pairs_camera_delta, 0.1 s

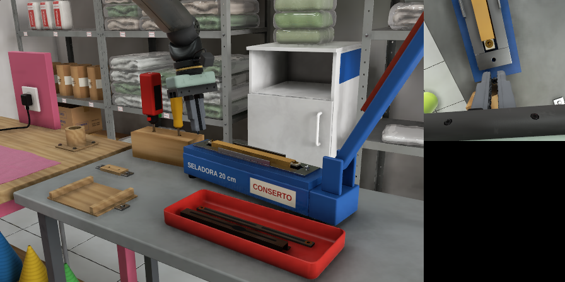R -32 -37 989, 15 98 12, -80 20 -57, 8. Base. Camera 1169, -3 -96 -29

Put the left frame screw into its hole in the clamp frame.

position x=+4 y=+2 z=-5 grip=-8 | base forward=+0 left=+0 turn_left=+0.0
